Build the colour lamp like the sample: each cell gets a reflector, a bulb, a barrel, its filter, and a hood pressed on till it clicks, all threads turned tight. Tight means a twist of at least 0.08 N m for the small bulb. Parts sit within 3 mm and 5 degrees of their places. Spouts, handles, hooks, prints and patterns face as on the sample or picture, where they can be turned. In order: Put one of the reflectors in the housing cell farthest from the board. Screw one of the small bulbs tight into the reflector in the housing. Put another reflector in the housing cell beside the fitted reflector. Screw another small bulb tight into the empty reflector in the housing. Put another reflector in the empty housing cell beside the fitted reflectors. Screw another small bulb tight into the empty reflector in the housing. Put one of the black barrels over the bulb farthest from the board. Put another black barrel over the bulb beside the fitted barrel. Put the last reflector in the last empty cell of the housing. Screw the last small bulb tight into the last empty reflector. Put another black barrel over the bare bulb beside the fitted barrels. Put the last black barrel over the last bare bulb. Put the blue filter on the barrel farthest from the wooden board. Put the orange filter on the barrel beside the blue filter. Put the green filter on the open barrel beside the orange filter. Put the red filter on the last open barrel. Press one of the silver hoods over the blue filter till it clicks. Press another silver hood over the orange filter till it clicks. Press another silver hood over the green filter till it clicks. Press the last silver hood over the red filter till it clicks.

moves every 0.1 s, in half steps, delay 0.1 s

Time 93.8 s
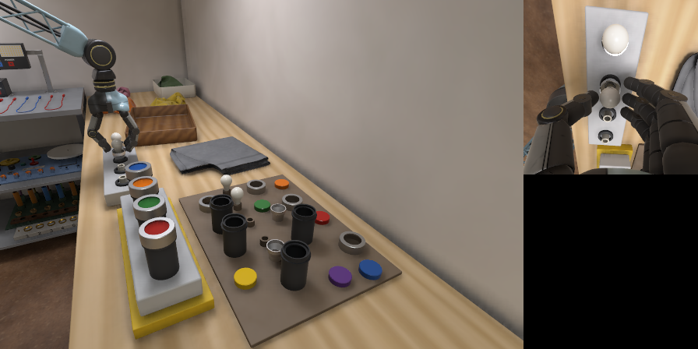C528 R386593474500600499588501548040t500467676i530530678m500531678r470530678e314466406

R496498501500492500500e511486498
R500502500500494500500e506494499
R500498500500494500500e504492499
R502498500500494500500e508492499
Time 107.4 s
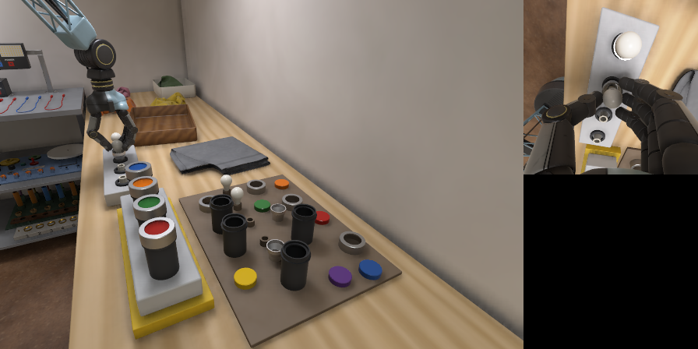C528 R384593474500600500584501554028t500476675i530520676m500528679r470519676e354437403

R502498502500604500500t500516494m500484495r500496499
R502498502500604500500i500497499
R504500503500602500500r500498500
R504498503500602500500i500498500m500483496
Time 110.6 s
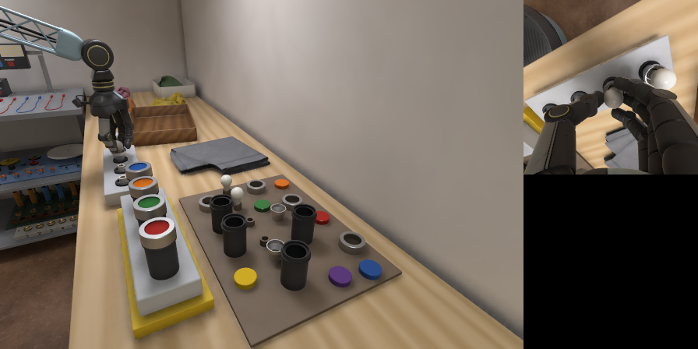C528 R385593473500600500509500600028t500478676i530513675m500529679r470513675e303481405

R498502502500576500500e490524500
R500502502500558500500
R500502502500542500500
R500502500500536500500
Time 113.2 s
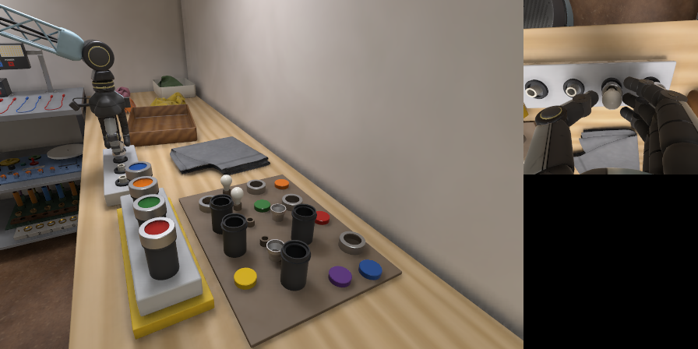C528 R385594474500600500456500590041t500467675i530530678m500531678r470530678e304478405

R502500500500412500500
R500500500500412500500
R500500500500412500500
R500498500500418500500e512482500
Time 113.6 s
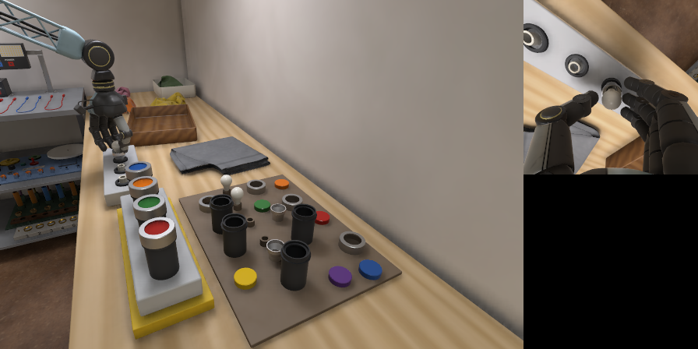C528 R385594474500600500412500547041t500467675i530531678m500531678r470531678e308473406

R500498498500448500500
R498500500500480500500
hold
hold
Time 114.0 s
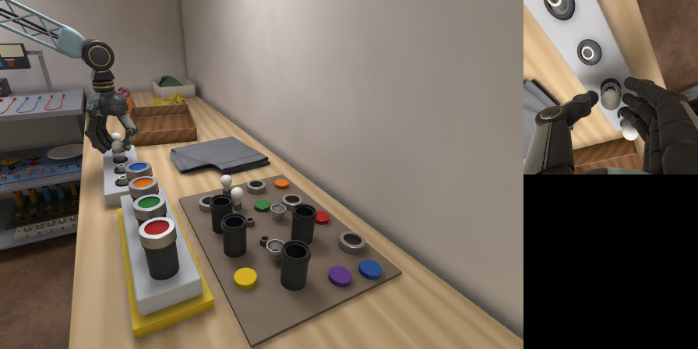C528 R385594474500600500400500509041t500467675i530531678m500531678r470531678e309470406

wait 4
R500500500
hold
hold
R502500500t500502500i500497500m500496500r500497500
R504500499500502500500t500506500i500493500m500493500r500493500
R504500499500504500500t500509500i500490500m500490500r500490500
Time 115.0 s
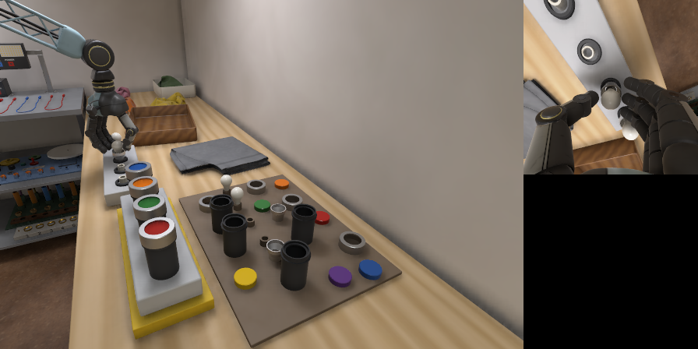C528 R385594474500600500400500510038t500467675i530529678m500529678r470529678e309470406

R502500498500510500500t500511501i500489500m500497500r500489500
R502500500500522500500t500510500i500495500m500500499r500495500
R502500500500532500500t500498500i500496500r500496500
R500502500500542500500t500505497i500499499m500491497r500498499
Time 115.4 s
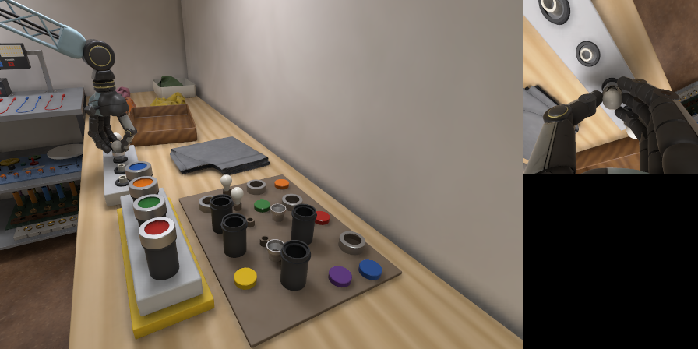C528 R386594474500600500402500521030t500475676i530519678m500529679r470519678e309471406

R498500498500546500500t500512495i500495498m500486497r500495498
R500500498500548500500t500519493i500493497m500485497r500493497
R500498498500550500500
R498498498500550500500i500495499m500484496r500495499
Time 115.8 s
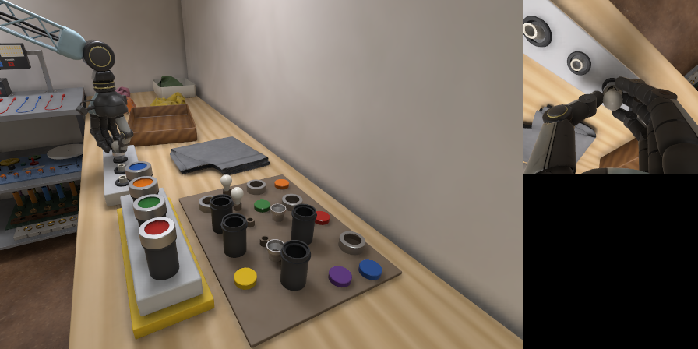C528 R386594474500600500414500551027t500477675i530514676m500528679r470514676e308473406

R498498500500550500500m500482495
R498498500500550500500t500517494
R498498500500550498500i500498500m500481495r500498500
R498498500500548500500
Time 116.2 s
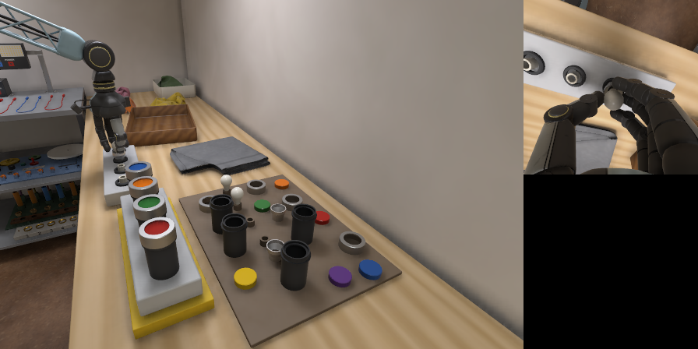C528 R386594474500600500437500578026t500478675i530510675m500528679r470510675e306476406

R496498501500546500500
R500500500500496500500
Rm500480494
Rt500516494i500499500m500479494r500499500
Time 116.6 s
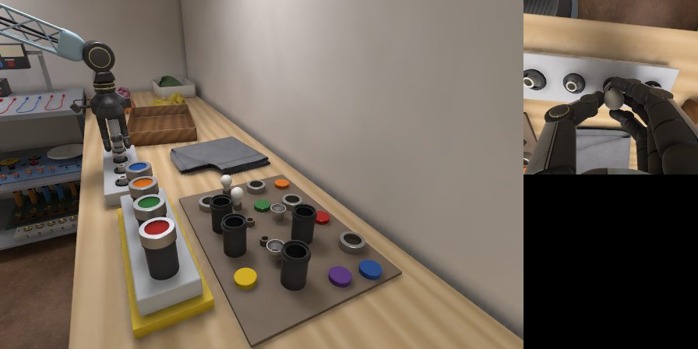C528 R386594474500600500448500585025t500479675i530509675m500528680r470509675e305478406

hold
hold
R496498499500512500500
R496498499500524500500
R496498499500530500500
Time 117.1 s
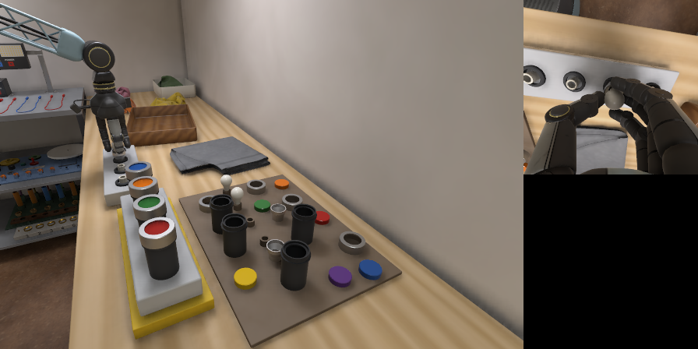C528 R386594473500600500450500587025t500480675i530508675m500529680r470508675e305477406

R498498500500530500500t500514495
R498498502500520500500
hold
Rt500513495i500501500r500501500
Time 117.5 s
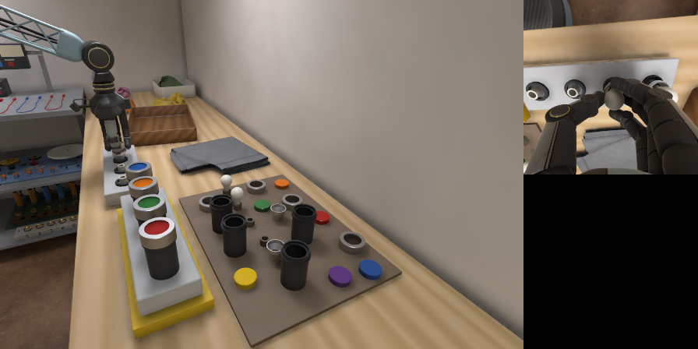C528 R386595473500600500467500594025t500480675i530508675m500528680r470508675e304479406

Rm500480494
Rt500509497m500485496
R500496500t500503499m500495499
Rt500499500m500501500
R500496500
Ri500501500r500501500
Rt500500499i500502500m500500499r500502500
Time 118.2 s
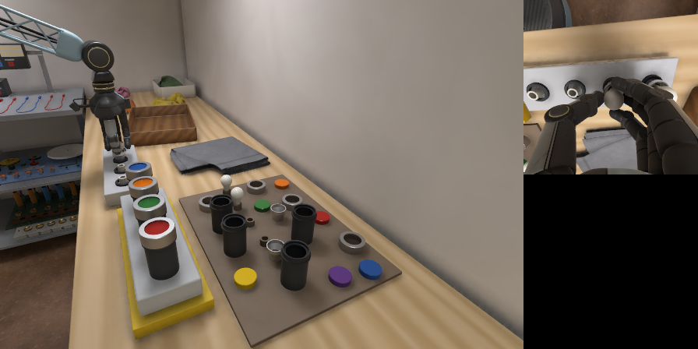C528 R386594473500600500467500595029t500477676i530509675m500530680r470509675e304479405

Rt500498499i500504500m500502499r500504500
Rt500493499i500510501m500505498r500510501
Rt500488500i500517502m500508498r500517502
Rt500487500i500519502m500508499r500519502
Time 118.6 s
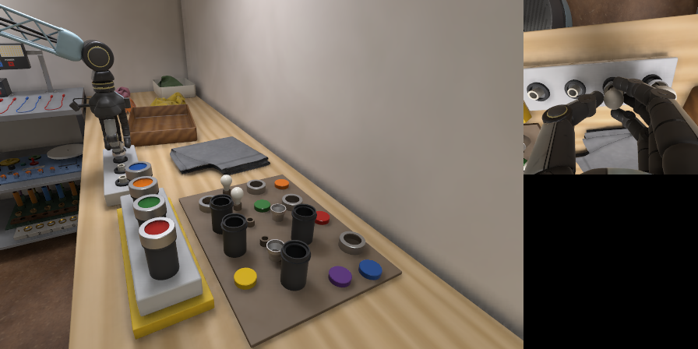C528 R386594473500600500468500595033t500475675i530513675m500532679r470513675e304479405

Rt500488501i500518502m500508500r500518502
Rt500493500m500504500
Rt500497501m500501500
R500498500t500499500i500503500r500503500
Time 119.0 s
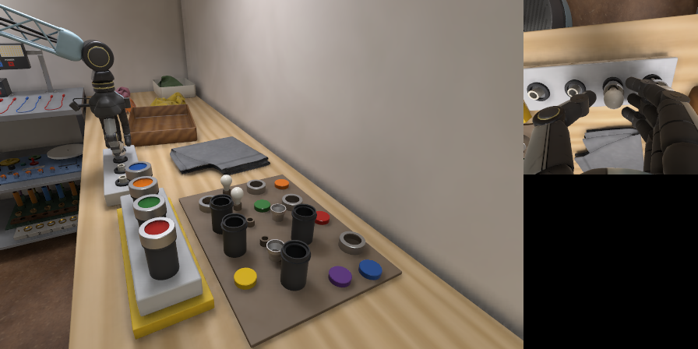C528 R386594473500600500468500595055t500461676i530534678m500541678r470534678e304479405

R500488500t500496500i500505500m500503500r500506500
R504472499i500505500m500502500
R516448491500496500500m500501500
R532430483500488500500m500499500
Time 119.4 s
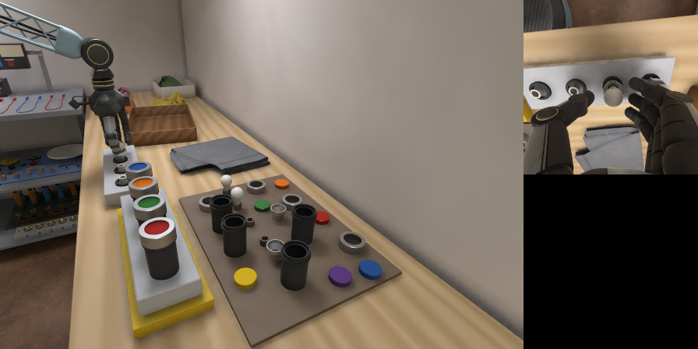C528 R386591473500600500468500595060t500458676i530539678m500542678r470540678e304477405

R558424470500478500500
R581432458498472500500
R598450451498466500500
R605468448498462500500
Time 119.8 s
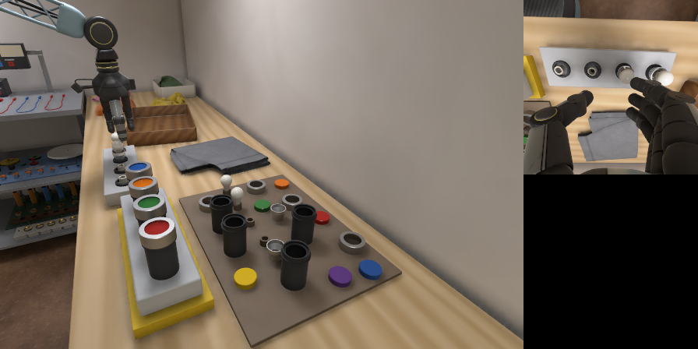C528 R397577468500600501455500589061t500457676i530541678m500542678r470541678e309466404

R608484445498462500500e567472523
R608494445498462500500e569480525
R606500444500462500500e573482526
R606504444500462500500e579482525
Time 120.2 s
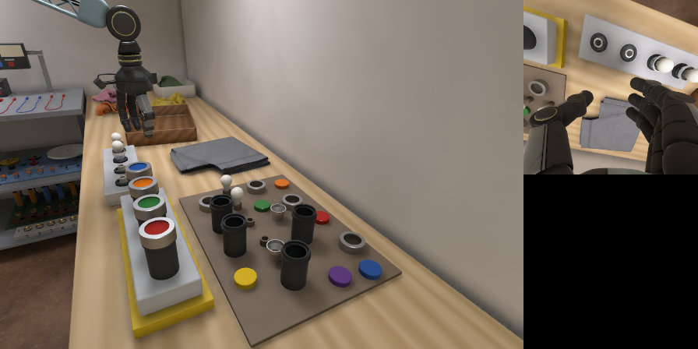C528 R418573457500600500433500574061t500457676i530541678m500541678r470541678e323459408

R607508447500462498500e583484523
R607512447498462498500
R608514445498462498500
R606518444500462500500
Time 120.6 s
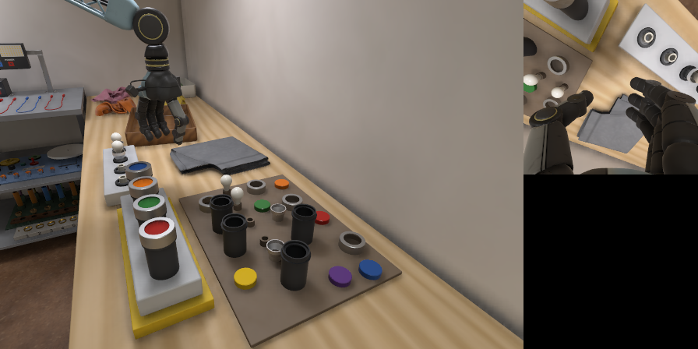C528 R440574445500600500415500553061t500457676i530541678m500541678r470541678e341456413

R606518444500462500500
R606520444500462498500
R607520447500462498500
R605522446500462498500
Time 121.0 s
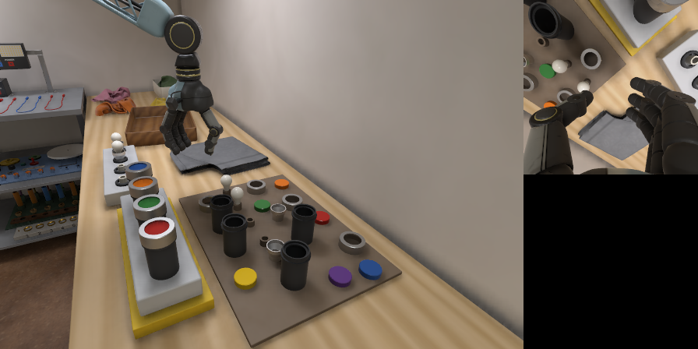C528 R462578434500600500404500527061t500457676i530541678m500541678r470541678e361455416

R608524445500462498500
R606526444500462500500
R607528447500462500500
R605532446500462498500
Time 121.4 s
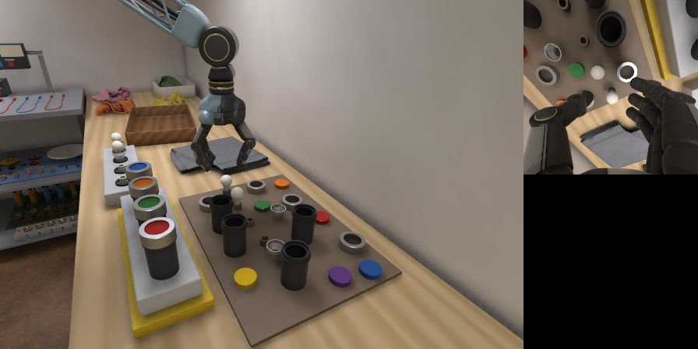C528 R484583422500600500400500500061t500457676i530541678m500541678r470541678e384456417

R606538444500462498500
R602540445500464498500
R590548454500468498500
R572550464500474498500
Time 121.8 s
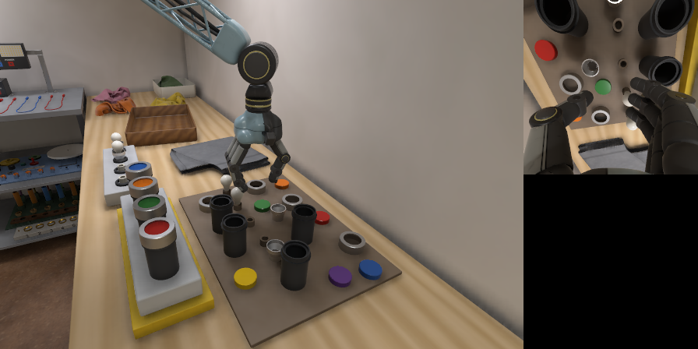C528 R505591411499600500404499473061t500457676i530541678m500541678r470541678e407462415

R543544477500484498500
R521532488500492498500
R505516497
hold
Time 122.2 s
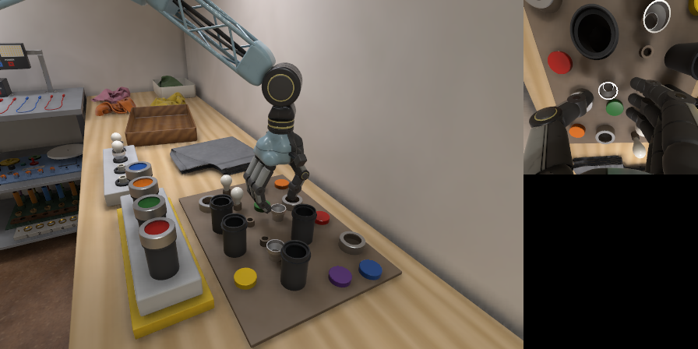C528 R516600406500600500408500460061t500457676i530541678m500541678r470541678e419468413

hold
hold
hold
R504512503t500503500i500497500m500496500r500497500
R505524505t500507500i500493500m500493500r500493500
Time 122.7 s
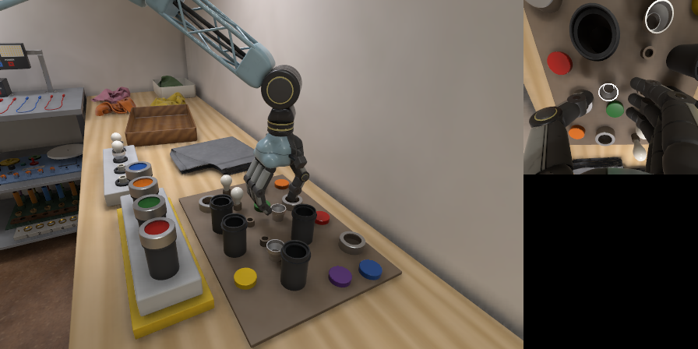C528 R516601405500600500408500460061t500457676i530541678m500541678r470541678e419468413

R505534505t500510500i500490500m500490500r500490500
R502532502t500512500i500489500m500489500r500489500
R500524500t500503500i500499500m500498500r500499500
R500516500t500506498i500497499m500496499r500497499
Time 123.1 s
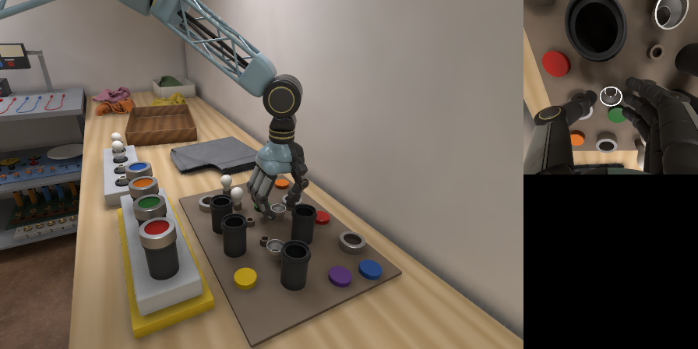C528 R517606406500600500408500460043t500465676i530532678m500532678r470532678e421473414

R500506500t500502500i500498500m500497500r500498500
Rt500502500i500499500m500499500r500499500
Rt500505499i500498500m500497499r500498500
Rt500510497i500496499m500495498r500496499
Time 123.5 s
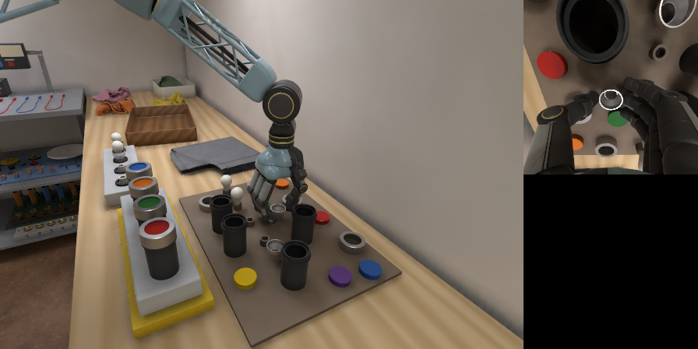C528 R517609406500600500408500460038t500468676i530529678m500530678r470530678e422474414

Rt500510497m500494498
Rt500510497i500495499m500492498r500495499
R500498500t500508498m500490498
R500486500m500489498
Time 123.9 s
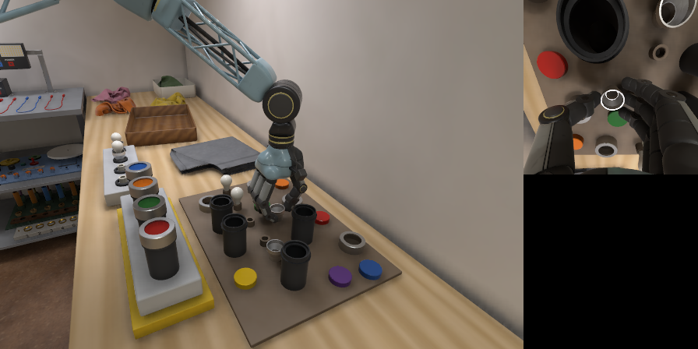C528 R517609406500600500408500460035t500473674i530526677m500532678r470526677e421474414

R496470501m500488498r500498500
R487442504i500499500
R476420508m500487497
R456410518
